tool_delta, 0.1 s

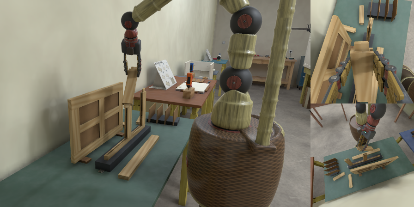R -113 194 1274, 2 90 43, 100 2 -8, 49. Base. Camera 627, 1 28 96, 100 -4 0

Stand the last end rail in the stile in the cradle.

R456490495513515476491 B500500500
